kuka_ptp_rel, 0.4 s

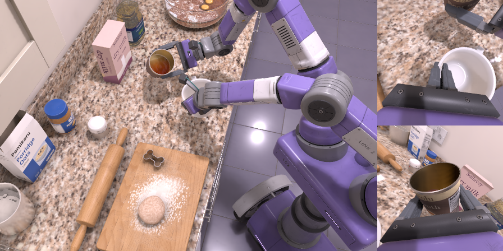R joints 69 25 -7 115 116 64 -22, 339 -615 138, 92 -30 -24, -8 -78 63, 83. L joints -71 80 -20 63 49 27 130, 319 -460 72, 10 -60 -79, -97 -22 4, 8. Torso joints 285. Camera 638 152 967, -26 -49 -83, -87 48 -1

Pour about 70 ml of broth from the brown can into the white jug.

R: PTP_REL {A1 5.67, A2 -3.25, A3 -4.85, A4 10.85, A5 -4.07, A6 13.00, A7 -19.46}
R: GRIP(73.4)
L: PTP_REL {A1 0.01, A2 0.06, A3 -0.03, A4 -0.10, A5 -0.01, A6 0.06, A7 0.04}
L: GRIP(0.0)
